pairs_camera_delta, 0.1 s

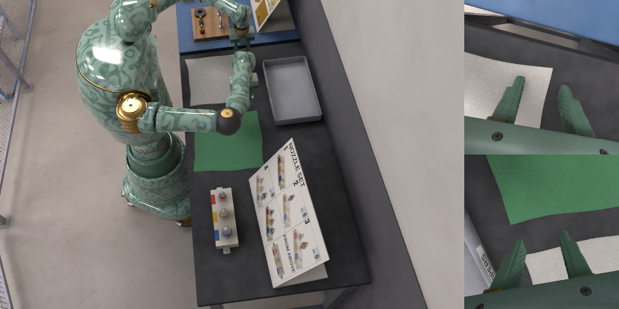R 48 -236 1644, 3 51 86, -99 13 -4, 42. L 47 -491 1857, 4 51 86, 99 -14 4, 42. Base. Camera 1402, -4 -50 -87

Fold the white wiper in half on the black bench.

R: position x=+15 y=-27 z=+44 rotation rx=+0.5 ry=+0.1 rz=-0.7 | L: position x=+2 y=+5 z=+8 rotation rx=+0.0 ry=+0.4 rz=-0.2 | base forward=+0 left=+0 turn_left=+0.0
